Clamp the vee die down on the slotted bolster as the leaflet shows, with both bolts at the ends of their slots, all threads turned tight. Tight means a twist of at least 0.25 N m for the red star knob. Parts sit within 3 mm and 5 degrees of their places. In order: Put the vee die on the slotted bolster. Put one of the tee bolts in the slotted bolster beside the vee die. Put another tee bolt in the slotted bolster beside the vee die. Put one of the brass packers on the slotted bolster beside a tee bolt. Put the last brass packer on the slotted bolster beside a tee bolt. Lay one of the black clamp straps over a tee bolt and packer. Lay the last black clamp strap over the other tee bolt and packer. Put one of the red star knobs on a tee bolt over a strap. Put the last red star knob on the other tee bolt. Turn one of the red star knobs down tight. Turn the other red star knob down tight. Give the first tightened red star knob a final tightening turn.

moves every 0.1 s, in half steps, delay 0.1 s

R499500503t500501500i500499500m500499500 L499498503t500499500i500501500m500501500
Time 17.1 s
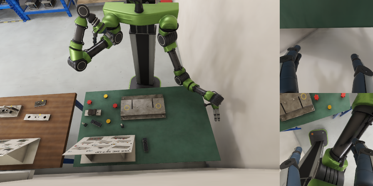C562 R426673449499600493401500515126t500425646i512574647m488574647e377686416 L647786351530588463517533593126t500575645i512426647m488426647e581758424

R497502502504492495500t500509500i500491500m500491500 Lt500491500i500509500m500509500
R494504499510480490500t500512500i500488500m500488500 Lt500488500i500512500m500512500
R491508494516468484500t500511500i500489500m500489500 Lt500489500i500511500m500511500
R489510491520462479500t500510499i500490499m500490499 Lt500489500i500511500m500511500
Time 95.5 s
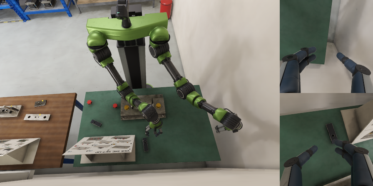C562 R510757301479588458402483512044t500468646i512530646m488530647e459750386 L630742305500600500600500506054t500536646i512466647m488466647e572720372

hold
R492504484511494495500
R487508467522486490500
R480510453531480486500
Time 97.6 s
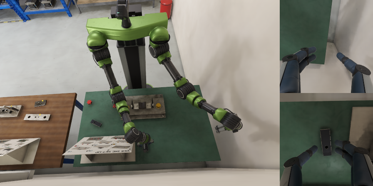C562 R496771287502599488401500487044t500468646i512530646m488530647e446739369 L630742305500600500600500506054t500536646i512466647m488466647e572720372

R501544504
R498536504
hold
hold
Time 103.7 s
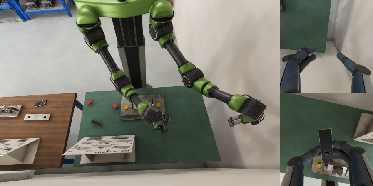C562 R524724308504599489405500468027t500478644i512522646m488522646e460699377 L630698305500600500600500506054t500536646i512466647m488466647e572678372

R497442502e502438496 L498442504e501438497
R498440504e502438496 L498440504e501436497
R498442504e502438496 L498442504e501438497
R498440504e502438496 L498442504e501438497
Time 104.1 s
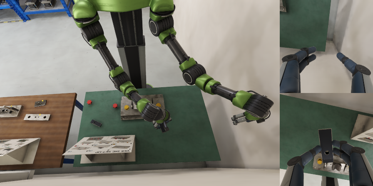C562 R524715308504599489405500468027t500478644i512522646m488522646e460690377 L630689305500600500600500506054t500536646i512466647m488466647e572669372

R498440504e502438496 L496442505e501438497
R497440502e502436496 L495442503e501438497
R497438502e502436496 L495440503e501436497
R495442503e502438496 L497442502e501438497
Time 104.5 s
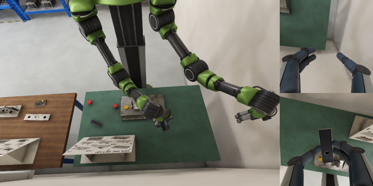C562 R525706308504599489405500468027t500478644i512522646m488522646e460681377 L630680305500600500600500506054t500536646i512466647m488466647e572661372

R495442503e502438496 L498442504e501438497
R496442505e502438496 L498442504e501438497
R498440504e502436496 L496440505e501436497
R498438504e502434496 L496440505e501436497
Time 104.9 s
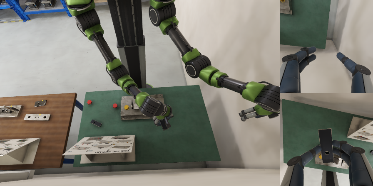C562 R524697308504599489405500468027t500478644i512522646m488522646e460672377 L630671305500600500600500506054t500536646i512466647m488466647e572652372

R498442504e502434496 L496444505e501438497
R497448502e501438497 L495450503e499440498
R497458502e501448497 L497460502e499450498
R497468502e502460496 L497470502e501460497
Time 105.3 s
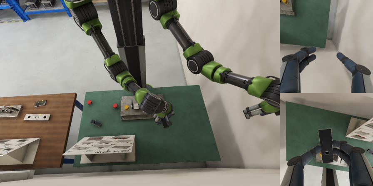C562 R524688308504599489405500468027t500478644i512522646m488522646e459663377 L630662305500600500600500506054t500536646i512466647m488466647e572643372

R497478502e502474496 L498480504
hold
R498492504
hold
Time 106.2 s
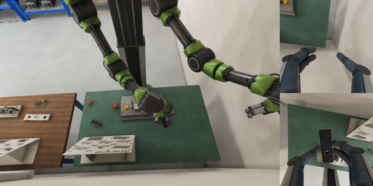C562 R524689308507599488405503470027t500478644i512522646m488522646e457662379 L631660305500600500600500506054t500536646i512466647m488466647e572639372

R465614505491528465500
R463616506491530462500
R464614510490532461500
R462612512488532462500t500512496m500487495
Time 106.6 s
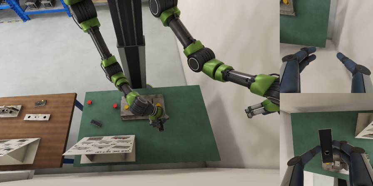C562 R520707308523596482403520484027t500479644i512522646m488522646e447677388 L630659305500600500600500506054t500536646i512466647m488466647e572639372

R462610516490532464500
R462604519490534464500
R461598524488536465500
R460594527489536466500 L495496503
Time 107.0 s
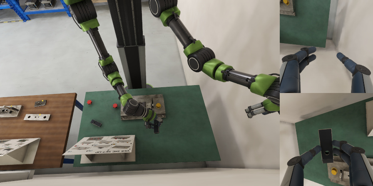C562 R515725309538588471408539500027t500478644i512522646m488522646e437689402 L630659305500600500600500506054t500536646i512466647m488466647e572638372

R461588531489538469500
R460580534491540472500
R461570539492544474500
R461560541494546477500
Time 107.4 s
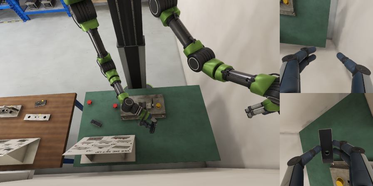C562 R509740313546578458418556515027t500479644i512523646m488522646e429696416 L630659305500600500600500506054t500536646i512466647m488466647e572638372

R461550546496548483500
R459538547499548488500
R458526553503548493500
R457516551504548495500
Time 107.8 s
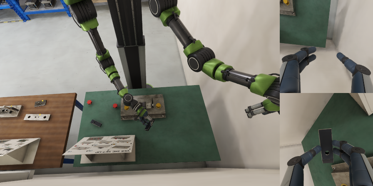C562 R503749319541572445431565534027t500479644i512523646m488522646e424700428 L630659305500600500600500506054t500536646i512466647m488466647e572638372

R466506543503540498500
R472502534504530499500
R479500526504522499500e491500518 Le501494497
R483498524503518501500
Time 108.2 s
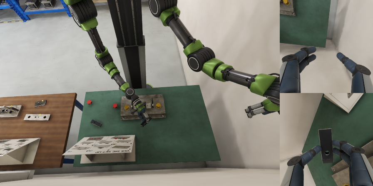C562 R497751326529573438442565550027t500479644i512523646m488522646e420700436 L630659305500600500600500506054t500536646i512466647m488466647e572638372

R483500524503518501500
R479498529504522502500
R468492539508530502500
R459490550513538501500
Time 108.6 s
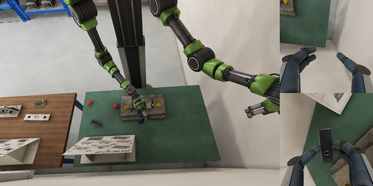C562 R494751329522575437448563557027t500479644i512523646m488522646e418701439 L630659305500600500600500506054t500536646i512466647m488466647e572638372

R453488559518542502500
R450484561526542502500
R450484561532538505500
R449482559537534504500
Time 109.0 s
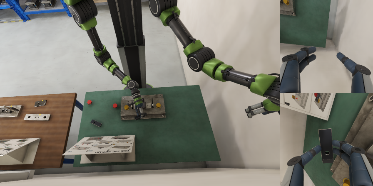C562 R487750337508580441462557572027t500479644i512523646m488522646e415701443 L630659305500600500600500506054t500536646i512466647m488466647e572638372

R450482558539530505500
R449484559542528505500
R449486559542526505500
R447490558543524507500
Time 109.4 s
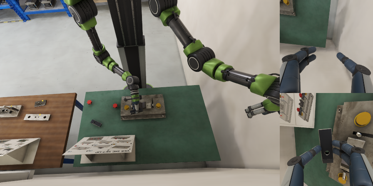C562 R479748347496591458475539589027t500478644i512522646m488522646e413701445 L630659305500600500600500506054t500536646i512466647m488466647e572638372

R446494556545524506500
R447504553544522504500
R447518551544522504500
R456532542537518504500
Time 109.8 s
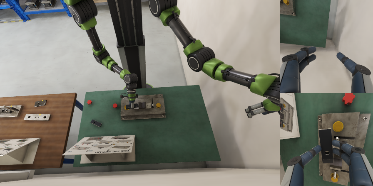C562 R470748357490598483487516598027t500478644i512522646m488522646e413701445 L630659305500600500600500506054t500536646i512466647m488466647e572638372

R470540528
R486538515
R495526506
hold
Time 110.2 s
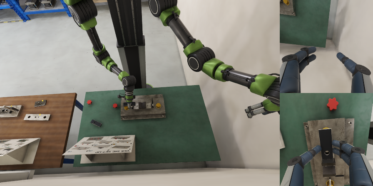C562 R465754362487599499494500600027t500478644i512522646m488522646e413701445 L630659305500600500600500506054t500536646i512466647m488466647e572638372

hold
hold
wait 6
R500500500
R502504499498500501500
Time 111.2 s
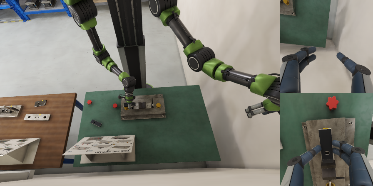C562 R465756362487599500495500600027t500478644i512522646m488522646e413701445 L630659305500600500600500506054t500536646i512466647m488466647e572638372

R502508499
R501510502
R499512503
R498512504
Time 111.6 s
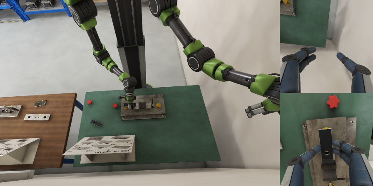C562 R465757362486599499495500600027t500478644i512522646m488522646e414701445 L630659305500600500600500506054t500536646i512466647m488466647e572638372

R497512502
R497512502
R497512502
R498510501
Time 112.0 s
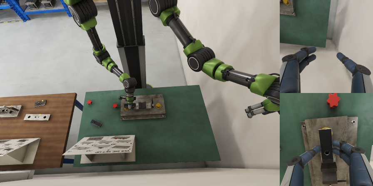C562 R465760362486599499495500600027t500478644i512522646m488522646e414701445 L630659305500600500600500506054t500536646i512466647m488466647e572638372

R498510501
R498510501
R498512504
R498512504
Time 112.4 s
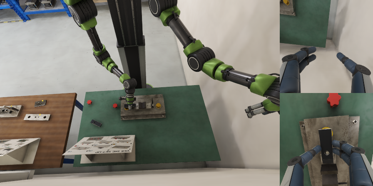C562 R465762362486599499495500600027t500478644i512522646m488522646e414701444 L630659305500600500600500506054t500536646i512466647m488466647e572638372

R499512503
R498512501
R498512501
R497510502
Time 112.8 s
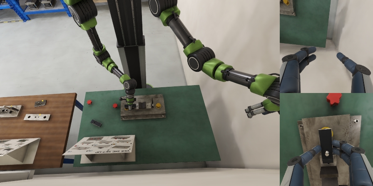C562 R465764362486599499495500600027t500478644i512522646m488522646e414701444 L630659305500600500600500506054t500536646i512466647m488466647e572638372

hold
R498496501
hold
hold
R498498501
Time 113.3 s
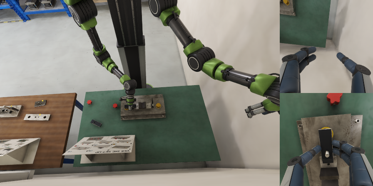C562 R465765362486599499495500600027t500478644i512522646m488522646e414701444 L630659305500600500600500506054t500536646i512466647m488466647e572638372

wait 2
R498500504t500511497i500490497m500489497
Rt500505499i500495499m500495499
Rt500499500i500501500m500501500
Rt500499500i500502500m500502500
Rt500498500i500503500m500503500
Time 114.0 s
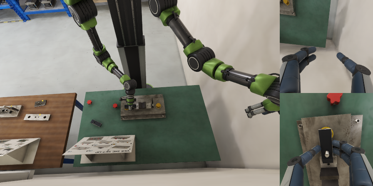C562 R465765362486599499495500600029t500476645i512523646m488523646e414701444 L630659305500600500600500506054t500536646i512466647m488466647e572638372

Rt500497500i500504500m500504500
Rt500495500i500505500m500505500
Rt500494500
R498498501i500503500m500503500
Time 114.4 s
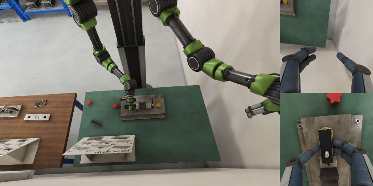C562 R465765362486599499495500600038t500472645i512527646m488527646e414701444 L630659305500600500600500506054t500536646i512466647m488466647e572638372

hold
Rt500499501
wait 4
R497482502
R497460502
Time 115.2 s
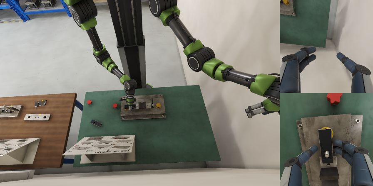C562 R465765362486599499495500600043t500469646i512529646m488529646e414701444 L630659305500600500600500506054t500536646i512466647m488466647e572638372

R476438500500504500500
R446428496501508502500
R414438484501514502500
R391458468501520502500
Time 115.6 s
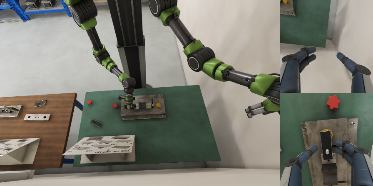C562 R462757362486599499496500600043t500469646i512529646m488529646e413701446 L630659305500600500600500506054t500536646i512466647m488466647e572638372

R379482457501524502500
R375498448501526502500
R375510445499524503500
R376516442499524503500
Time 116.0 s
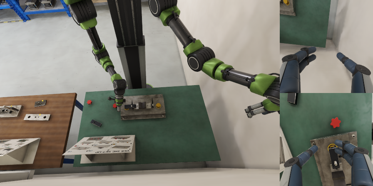C562 R444753355486599502508499600043t500469646i512529646m488529646e413701448 L630659305500600500600500506054t500536646i512466647m488466647e572638372

R376520442498524501500
R374522443498524501500
R374524443497524502500
R374526443497524502500
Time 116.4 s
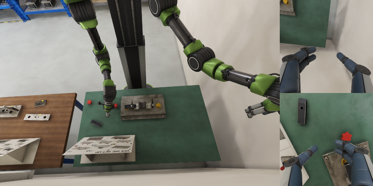C562 R425756346486599504521499598043t500469646i512529646m488529646e415701445 L630659305500600500600500506054t500536646i512466647m488466647e572638372

R375528445498524501500
R376530446497522499500
R387532451499520498500
R399536458498516497500
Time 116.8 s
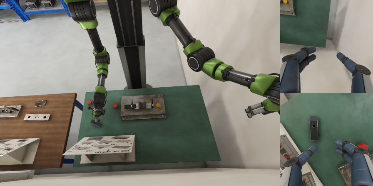C562 R405760337487599505534499594043t500469646i512529646m488529646e416701437 L630659305500600500600500506054t500536646i512466647m488466647e572638372

R428538472
R457542486499506498500
R481534496
hold
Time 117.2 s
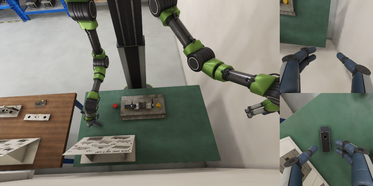C562 R392766331489599506541499591043t500469646i512529646m488529646e414700429 L630659305500600500600500506054t500536646i512466647m488466647e572638372

hold
hold
hold
hold
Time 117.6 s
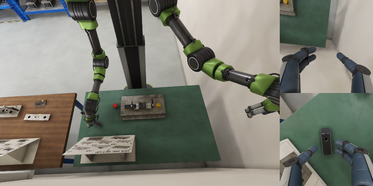C562 R391769331489599506541499591043t500469646i512529646m488529646e414700429 L630659305500600500600500506054t500536646i512466647m488466647e572638372

R501516502498500501500
R501532502
R501546502497500499500
R500550500
R498546501
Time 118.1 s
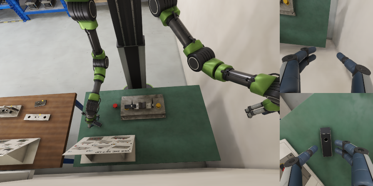C562 R392773330489599505541500591043t500469646i512529646m488529646e414700428 L630659305500600500600500506054t500536646i512466647m488466647e572638372

R499538503
R499524503
R499512503
hold
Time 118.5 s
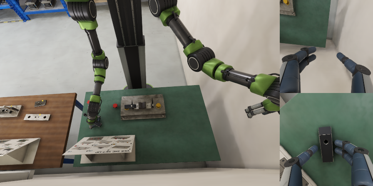C562 R392780330489599505541500591043t500469646i512529646m488529646e414699427 L630659305500600500600500506054t500536646i512466647m488466647e572638372

hold
Rm500501501
hold
Rt500509500i500492501m500493501
R497500502t500503499i500499500m500499500
Rt500508498i500495499m500494499
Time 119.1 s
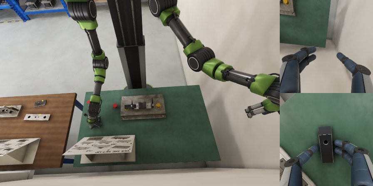C562 R392780330489599504541500591041t500470646i512528646m488529647e414699427 L630659305500600500600500506054t500536646i512466647m488466647e572638372

Rt500513496i500490497m500488497
Rt500517495i500487497m500486497
Rm500489497
Ri500489497m500489497
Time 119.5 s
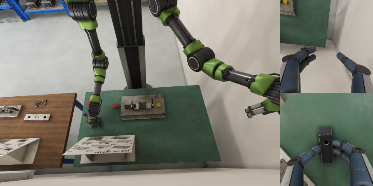C562 R392780330489599505541500591027t500479644i512523646m488523646e414699427 L630659305500600500600500506054t500536646i512466647m488466647e572638372

Rt500513496m500488497
hold
Ri500489497
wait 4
R497486502
R496464501
R511438505500498500500
R541420511500494500500
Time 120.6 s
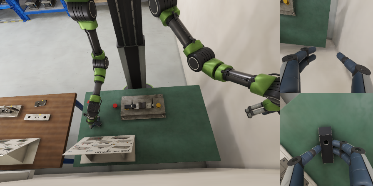C562 R391778330489599505541500591027t500478644i512522646m488522646e414700427 L630659305500600500600500506054t500536646i512466647m488466647e572638372

R577416520500492500500
R606426527500488500500
R624442532503486501500
R633454532502484499500
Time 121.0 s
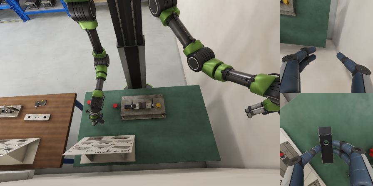C562 R404765333488599504537501593027t500478644i512522646m488522646e415700433 L630659305500600500600500506054t500536646i512466647m488466647e572638372

R636462533502484499500
R637466535502484499500
R637470535502484499500
R639470536501484497500
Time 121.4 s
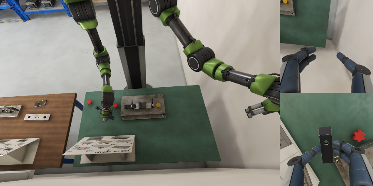C562 R426759338488599503528500596027t500478644i512522646m488522646e417701438 L630659305500600500600500506054t500536646i512466647m488466647e572638372

R639470536501484497500
R639470536501484497500
R639468536501484497500
R637468537499484498500
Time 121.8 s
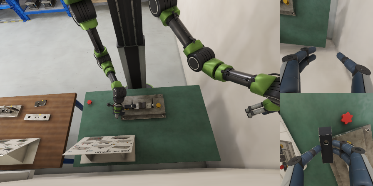C562 R448755344488599502520500598027t500478644i512522646m488522646e418701438 L630659305500600500600500506054t500536646i512466647m488466647e572638372

R637468537499484498500
R637470537499484498500
R638472539501484497500
R637476542502484499500
